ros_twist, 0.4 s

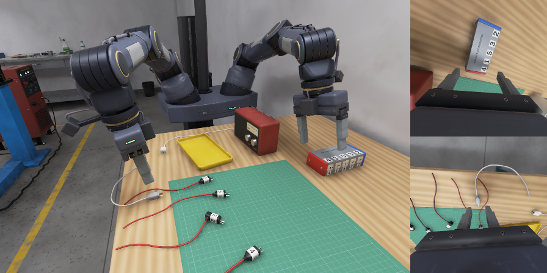R 652 -395 72, -1 17 -98, -100 -2 0, 31. L 715 25 80, 23 8 -97, 96 15 24, 88. Camera 1071 -410 344, -85 31 -44, 36 93 -4

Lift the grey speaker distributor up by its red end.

right_twist: {linear: {x: 0.000, y: 0.000, z: 0.000}, angular: {x: 0.00, y: 0.00, z: 0.00}}
right_gripper: {position: 0.031}
left_twist: {linear: {x: 0.009, y: 0.003, z: -0.081}, angular: {x: 0.11, y: 0.04, z: -0.40}}
left_gripper: {position: 0.088}
